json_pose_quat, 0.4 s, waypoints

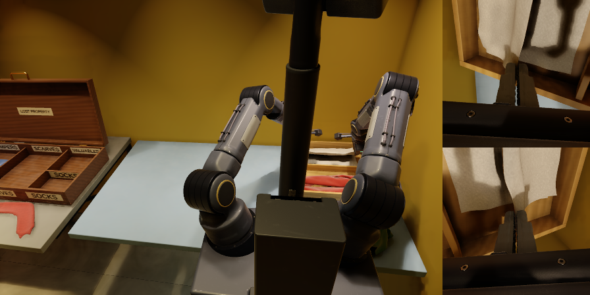R 650 -343 855, 45 -16 -88, 89 7 45, 2. L 653 -70 855, 46 -1 -89, -89 1 -46, 2. Base. Camera -484 46 1634, 81 17 -56, 16 -99 -7
{"right": {"position": [0.650, -0.343, 0.855], "rotation": [0.224, 0.675, 0.696, 0.103], "gripper": 0.002}, "left": {"position": [0.653, -0.070, 0.855], "rotation": [0.166, -0.683, 0.691, -0.168], "gripper": 0.002}, "base": [0.000, 0.000, 0.000]}

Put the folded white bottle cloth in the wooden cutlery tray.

{"right": {"position": [0.648, -0.344, 0.852], "rotation": [0.220, 0.679, 0.693, 0.103], "gripper": 0.003}, "left": {"position": [0.650, -0.070, 0.852], "gripper": 0.005}}
